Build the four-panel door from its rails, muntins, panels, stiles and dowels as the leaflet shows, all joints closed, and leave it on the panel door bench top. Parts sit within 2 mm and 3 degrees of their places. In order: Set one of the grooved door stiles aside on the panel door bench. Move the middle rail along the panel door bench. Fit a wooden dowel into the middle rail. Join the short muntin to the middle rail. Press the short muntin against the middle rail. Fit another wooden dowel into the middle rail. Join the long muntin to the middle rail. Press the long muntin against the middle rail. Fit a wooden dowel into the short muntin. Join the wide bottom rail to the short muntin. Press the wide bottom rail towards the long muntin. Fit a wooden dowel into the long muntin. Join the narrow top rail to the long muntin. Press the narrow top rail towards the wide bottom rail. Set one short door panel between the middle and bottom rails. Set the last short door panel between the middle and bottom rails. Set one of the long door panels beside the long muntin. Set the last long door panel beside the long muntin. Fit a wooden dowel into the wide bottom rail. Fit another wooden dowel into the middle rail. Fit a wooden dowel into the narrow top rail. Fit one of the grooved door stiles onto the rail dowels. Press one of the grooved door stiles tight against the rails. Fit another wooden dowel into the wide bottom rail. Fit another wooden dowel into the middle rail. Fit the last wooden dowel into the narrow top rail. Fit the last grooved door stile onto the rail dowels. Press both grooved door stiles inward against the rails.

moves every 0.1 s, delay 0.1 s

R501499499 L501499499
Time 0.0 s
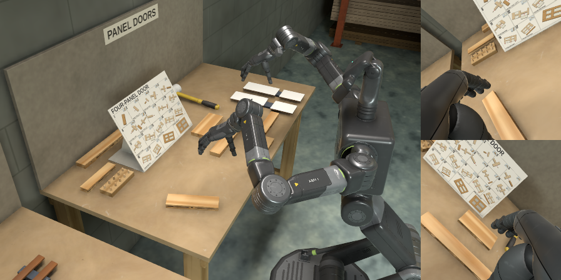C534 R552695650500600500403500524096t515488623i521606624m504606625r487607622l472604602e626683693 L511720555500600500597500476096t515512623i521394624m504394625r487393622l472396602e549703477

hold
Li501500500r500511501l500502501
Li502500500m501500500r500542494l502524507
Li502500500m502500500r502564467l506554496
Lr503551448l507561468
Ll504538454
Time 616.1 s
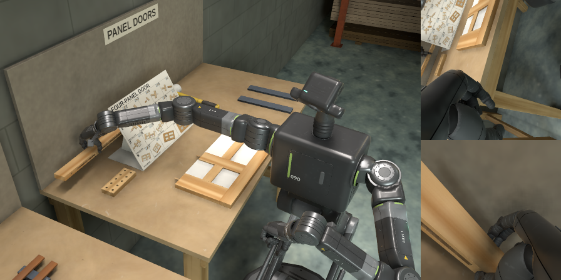C534 R380755604502596527407492535043t515517624i523575625m506575625r490542557l478541551e478707605 L554751467476597493536502407014t515474624i515432625m506457574r490460566l478461560e635741427

R501497498501500500500
R500497489501499500500
R499497478501497500500
R497497465502495499500
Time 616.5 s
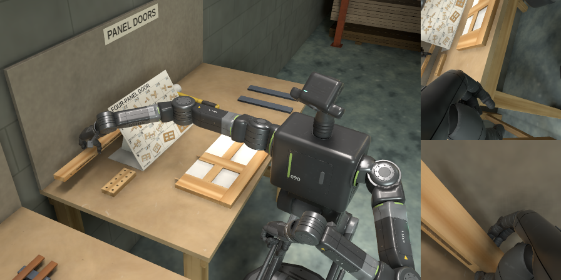C534 R379755601501596528406492534043t515517624i523575625m506575625r490542556l478542551e478707605 L554751467476597493536502407014t515474624i515432625m506457574r490460566l478461560e635741427

R496496457502494499500
R495496452502493499500
R495496452502493499500
R495497451503493499500
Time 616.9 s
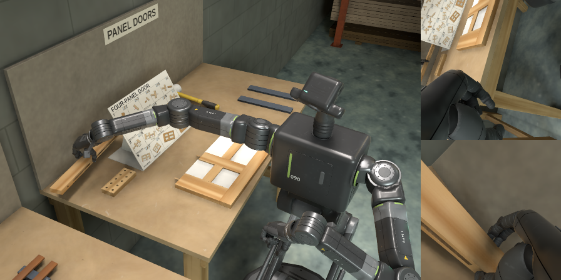C534 R377754584500595530404492525043t515517624i523575625m506575625r490542556l478542550e474706598 L554751467476597493536502407014t515474624i515432625m506457574r490460566l478461560e635741427

R496497452502493499500t501532491r500501499
R502496454502493500500
R509496457501492500500
R520497461501491500500e500496502
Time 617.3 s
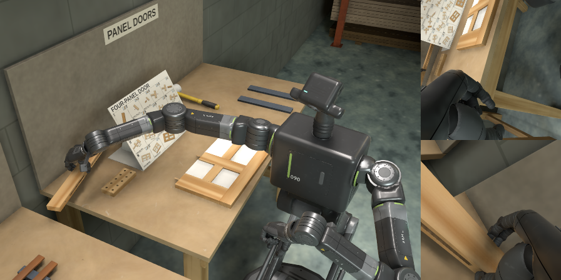C534 R377754565498594533402492516043t515517624i523575625m506575625r490543556l478542550e470705587 L554751467476597493536502407014t515474624i515432625m506457574r490460566l478461560e635741427

R529497464500491500500
R535497467500491500500
R537498467500491500500
R537498467500490499500
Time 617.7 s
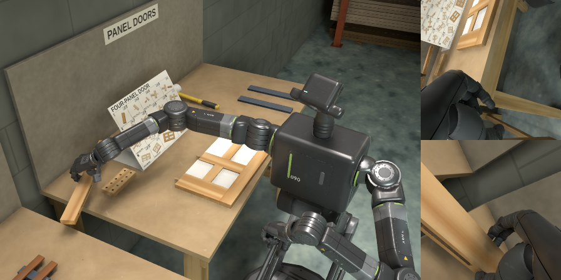C534 R390753549492594533400492501043t515517624i523575625m506575625r490543555l478542550e471705591 L554751467476597493536502407014t515474624i515432625m506457574r490460566l478461560e635741427

R537499467500490499500
R537498468500491500500
R538498469500492500500
R538498469500493499500
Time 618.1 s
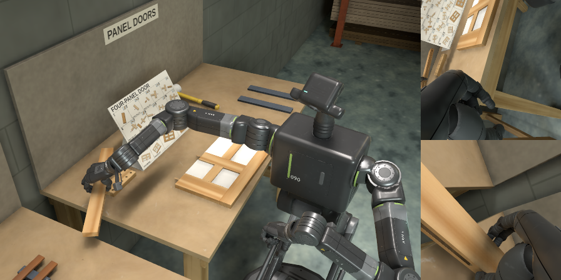C534 R403754537489594532401492489043t515517624i523575625m506575625r490543555l478542550e472705593 L554751467476597493536502407014t515474624i515432625m506457574r490460566l478461560e635741427

R539498470500494499500
R541498471500496499500e496495492
R542498473500497500500
R542497473500498500500
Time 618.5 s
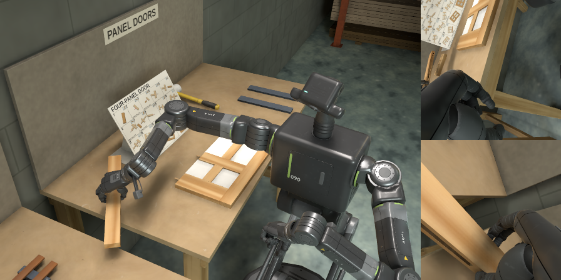C534 R419754525487594531402492482043t514517624i523575625m506575625r490543555l478542550e471705592 L554751467476597493536502407014t515474624i515432625m506457574r490460566l478461560e635741427

R542498475
R543498477500501499500
R544498481500503499500
R545498487500506500500e495496480
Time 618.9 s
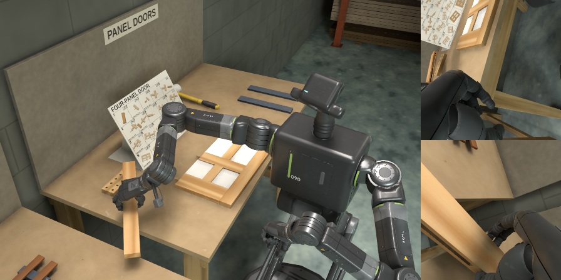C534 R436754516487594531402492481043t514517624i523575625m506575625r490543555l478542550e470704586 L554751467476597493536502407014t515474624i515432625m506457574r490460566l478461560e635741427

R545498491500508500500e495493480
R539498495500509500500e496495481
R529498497501507500500
R516498499501504499500
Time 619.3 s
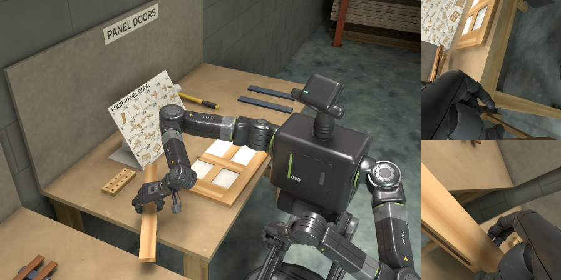C534 R453754512490594532401492492043t514517624i523575625m506575625r490543555l478542550e468702576 L554751467476597493536502407014t515474624i515432625m506457574r490460566l478461560e635741427

R507498500
hold
hold
hold
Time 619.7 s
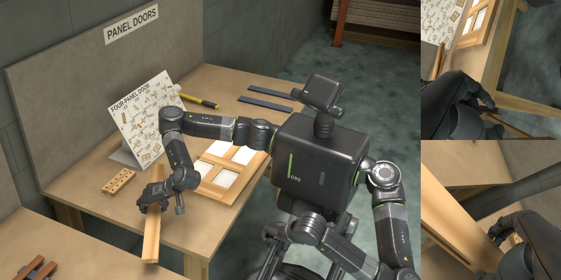C534 R455754512491594532400493494043t514517624i523575625m506575625r490543555l478542550e467702575 L554751467476597493536502407014t515474624i515432625m506457574r490460566l478461560e635741427

B498499499
B493497497
B485495494
B477492490
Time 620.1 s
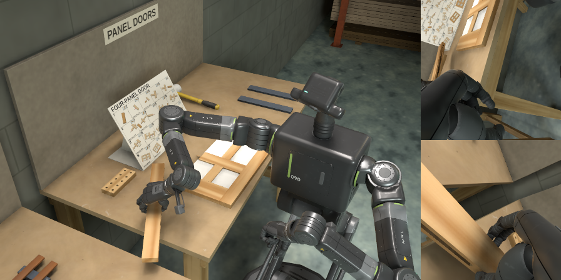C534 R455754516491594533400493494043t514517624i523575625m506575625r490543555l478542550e469702579 L554751469476597493536502407014t515474624i515432625m506457574r490460566l478461560e635741429

B468489486
B461486483
B454484480
B448482477
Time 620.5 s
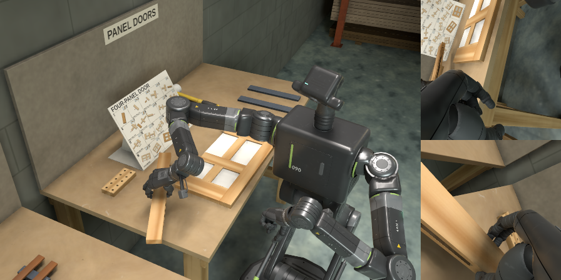C534 R459754539493594533400493499043t514517624i523575625m506575625r490543555l478542550e475702601 L555751488476597494531502405014t515474624i515432625m506457574r490460566l478461560e634741444

B443481475
B439479474
B435478472
B432477470
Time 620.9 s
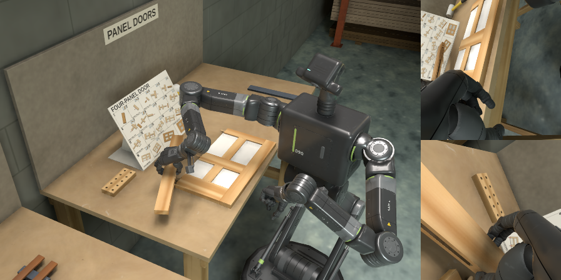C534 R465754570495594533400493505043t514517624i523575625m506575625r490543555l478542550e484702626 L558751513475597496525502403014t515474624i515432625m506457574r490460566l478461560e634741460

B429477469
B428476469
B429476469
B432477470
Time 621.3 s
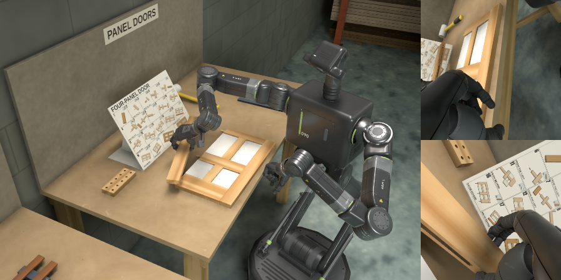C534 R477754611498594533401493514043t514517624i523575625m506575625r490543555l478542550e500702665 L564751546475597498516502401014t515474624i515432625m506457574r490460566l478461560e635741487

B434478471
B437479473
B441480474
R501498499 B446481476
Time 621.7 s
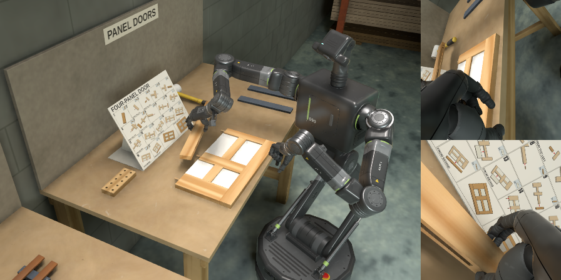C534 R493754652501594533403493523043t514517624i523575625m506575625r490543555l478542550e523702708 L574751579475597500507502400014t515474624i515432625m506457574r490460566l478461560e640741517

B451483479
B459486483
B466488485
B474491488
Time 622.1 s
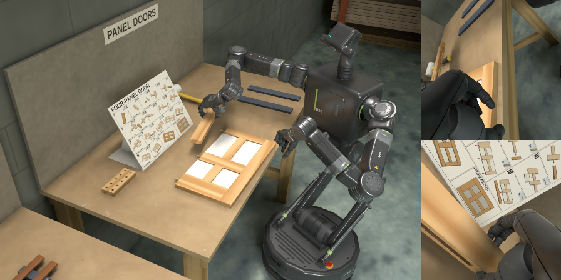C534 R504754674503594533404493528043t514517624i523575625m506575625r490543555l478542550e535702726 L581751597475597501502502400014t515474624i515432625m506457574r490460566l478461560e643741530

B482493492
B491496496
hold
hold
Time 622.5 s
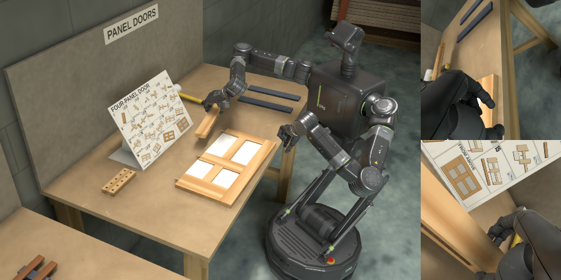C534 R508754683503594533405493530043t514517624i523575625m506575625r490543555l478542550e542702736 L584751604475597502500502400014t515474624i515432625m506457574r490460566l478461560e645741537

hold
hold
hold
hold
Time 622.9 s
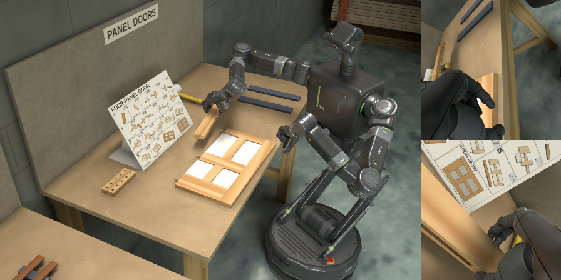C534 R507754682503594533405493530043t514517624i523575625m506575625r490543555l478542550e542702736 L583751604475597502500502400014t515474624i515432625m506457574r490460566l478461560e645741537

hold
hold
R497495489500501500500 L496498496501496500500
R492492477500502501500 L490498493501492499500
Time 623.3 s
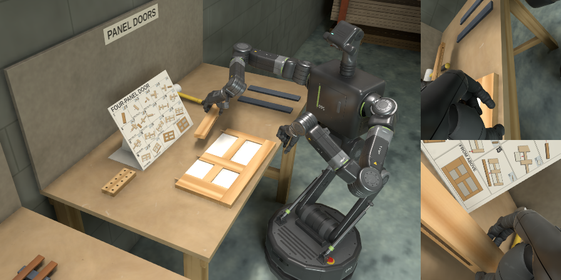C534 R507754682504594533405493530043t514517624i523575625m506575625r490543555l478542550e542702736 L583751604475597502501502400014t515474624i515432625m506457574r490460566l478461560e645741538

R485489464499503501500 L484497490501487498500
R481490456499503501500e483484456 L480496488502484498500
R479491451499504501500e485475448 L477495486502482499500
R479492449499504502500e487479443 L476495485502482499500
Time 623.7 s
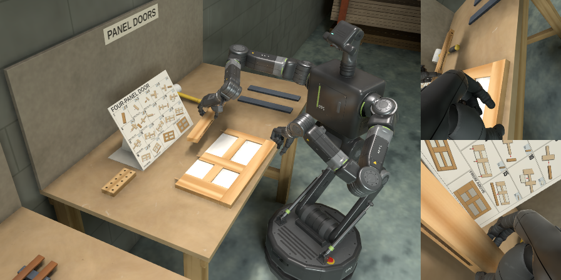C534 R501751667504595532406493534043t514517624i523575625m506575625r490543555l478542550e536699723 L576750599478597499520504402014t515474624i515432625m506457574r490460566l478461560e644740537

R480495449498504502500e491490445 L477495486502482498500
R479498449498504501500 L476497486502481498500
R478498448498504502500 L475494486502481499500
R479502449499504502500 L476496486502481498500
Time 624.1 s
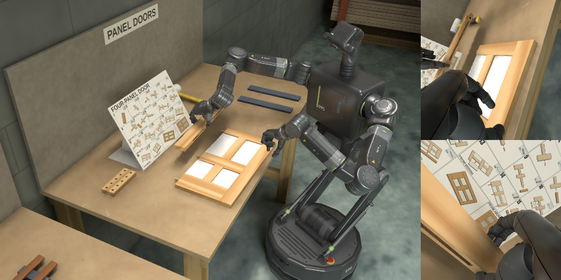C534 R491750643505595529409492541043t514517624i523575625m506575626r490543555l478542550e532694694 L564748592481598497548506412014t515474624i515432625m506457574r490460566l478461560e641738538

R480506451499504502500 L477495486502481498500
R480510454498504501500 L476495486502481498500
R484516462498503501500 L476495485502481499500
R489518473499502502500 L476495486502481499500
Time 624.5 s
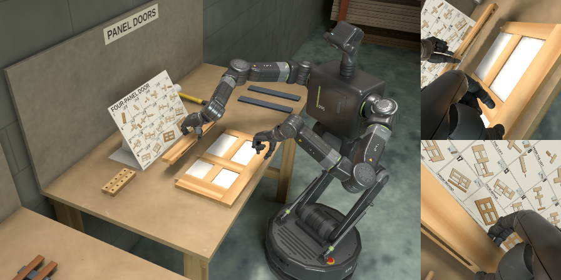C534 R483753625506596528411492546043t514517624i523575625m506575626r490543555l478542550e534698676 L555747587486599496567506426014t515474624i515432625m506457574r490460566l478461560e638737539

R494518485 L476495486502481498500
R498514495 L476495487502482498500
R500508500 L476495487502482498500
L476496487502481499500
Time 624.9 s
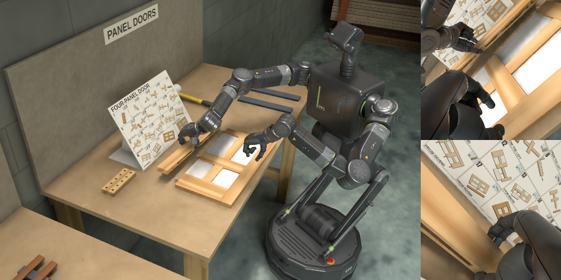C534 R481761620505596527412491547043t514517624i523575625m506575626r490543555l478542550e538704665 L545746581490599496584506447014t515474624i515432625m506457574r490460566l478461560e633734541

L476495486501481499500
L476496485501481498500
L476495485502481498500
L476495486502481498500
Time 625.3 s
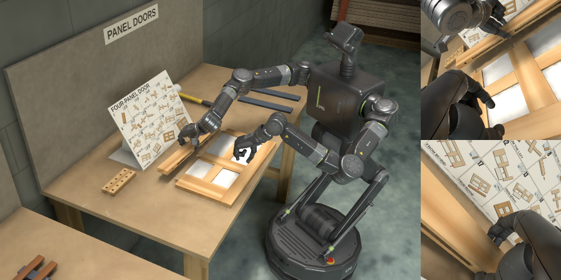C534 R481761620504596527412491547043t514517624i523575625m506575626r490543555l478542550e538704665 L534744574495600497597504475014t515474624i515432625m506457574r490460566l478461560e626730545

L476495486502481498500
L476495486502482499500
L477495486501482499500
L478496487501483499500
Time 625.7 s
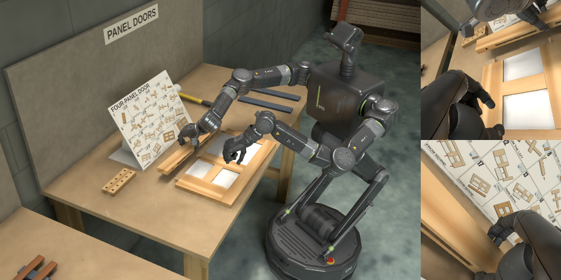C534 R481761620504596527412491547043t514517624i523575625m506575626r490543555l478542550e537704665 L524743568498600499600502501014t515474624i515432625m506457574r490460566l478461560e619725550

L481496489501486499500
L486497492501489499500
L493497495
L499498498500497500500
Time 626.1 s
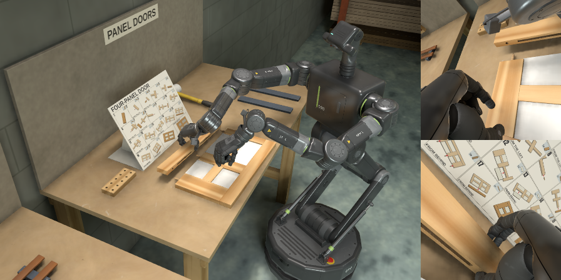C534 R481761620504596527412491547043t514517624i523575625m506575626r490543555l478542550e537704665 L517742564500600500599499516014t515474624i515432625m506457574r490460566l478461560e614721554

hold
hold
L502499501
hold
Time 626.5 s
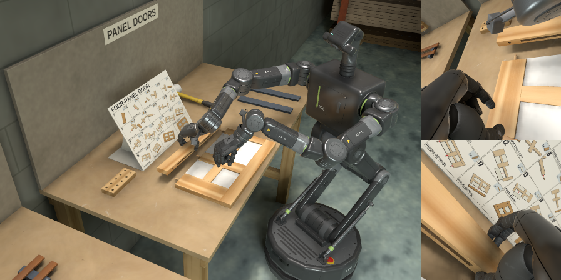C534 R481761620504596527412491547043t514517624i523575625m506575626r490543555l478542550e537704665 L517742564500600500598500518014t515474624i515432625m506457574r490460566l478461560e614721555

hold
R502498501
hold
hold
hold
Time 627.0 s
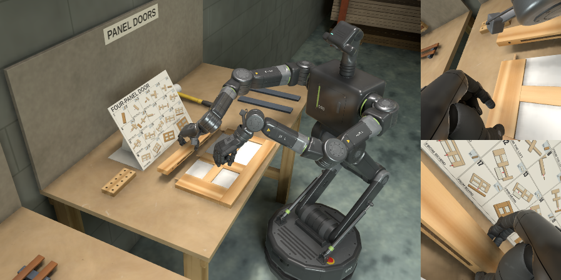C534 R481761620504596527412491547043t514517624i523575625m506575626r490543555l478542550e537704665 L517742564500600500598500517014t515474624i515432625m506457574r490460566l478461560e614721555

R501502501e501500497
R501506501e501502496
R502511500500500499500e502506496
R502512499
R503512499
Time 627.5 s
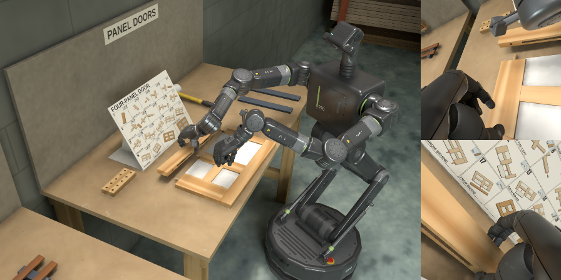C534 R481764620505596527412491547043t514517624i523575625m506575626r490543555l478542550e537705665 L517742564500600500598500517014t515474624i515432625m506457574r490460566l478461560e614721554

R503510499
R503507500
R504507499500500500500
hold
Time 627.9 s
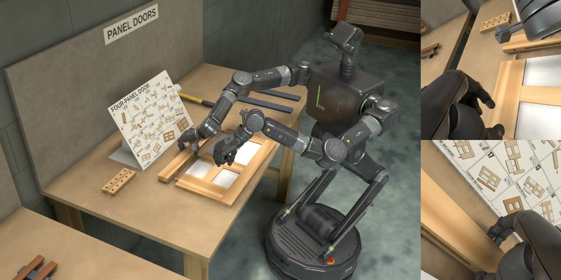C534 R481768620505596527412492547042t514518624i523575625m506576626r490543555l478542550e538708664 L517742564500600500598500517014t515474624i515432625m506457574r490460566l478461560e614721554

R505504499500500500500
R505500499
R507500498
R508500497
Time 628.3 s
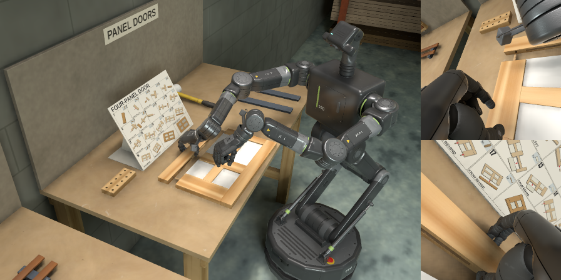C534 R481769620505596527412492547042t513518624i523575625m506576626r490543555l478542550e538708664 L517742564500600500598500517014t515474624i515432625m506457574r490460566l478461560e614721555

R509500496
R508500496
R508500496t505531491m500481493
hold
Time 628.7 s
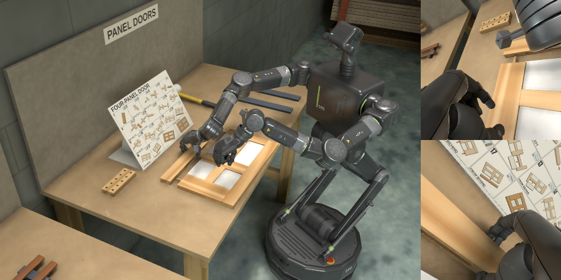C534 R483769619505596527412492547042t513519624i523575625m506576626r490543555l478542550e538708664 L517742564500600500598500517014t515474624i515432625m506457574r490460566l478461560e614721555

hold
hold
R502500500
R501500501
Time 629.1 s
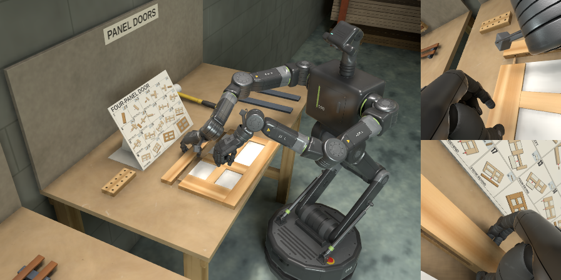C534 R484769618505596527412492547042t513518624i523575625m506576625r490543555l478542550e538708664 L517742564500600500598500517014t515474624i515432625m506457574r490460566l478461560e614721555

R499500502
R498499502
R497499503
R497499503t505532491 L501499500
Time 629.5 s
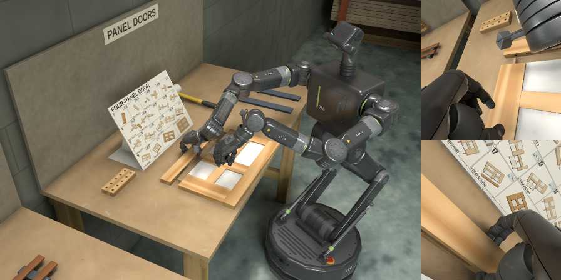C534 R483770619505596527412492547043t514517624i523575625m506575625r490543555l478542550e538708664 L517742564500600500598500518014t515474624i515432625m506457574r490460566l478461560e614721554

hold
hold
hold
R503499500
R504500499
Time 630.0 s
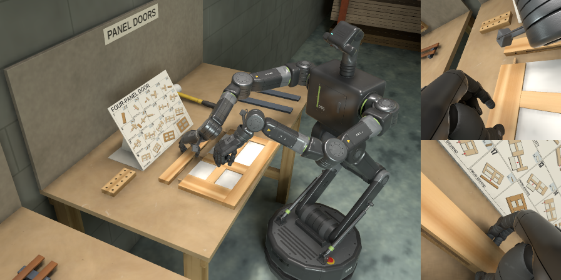C534 R482770619505596527412492547043t514517624i523575625m506575625r490543555l478542550e538708664 L517742564500600500598500517014t515474624i515432625m506457574r490460566l478461560e614721555

R506500498
R508500497
R508500497
R507500498500501501500
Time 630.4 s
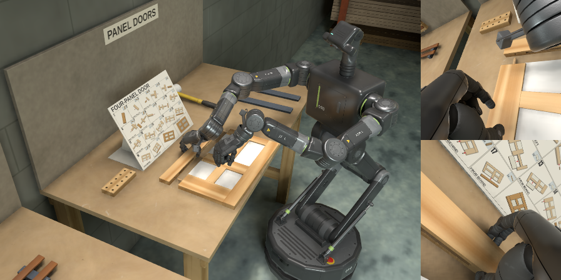C534 R483770619505596527412492547043t515518624i523575625m506575625r490543555l478542550e538708664 L517742564500600500598500517014t515474624i515432625m506457574r490460566l478461560e614721555

R506500498
R506500498
R506500497
R507500496
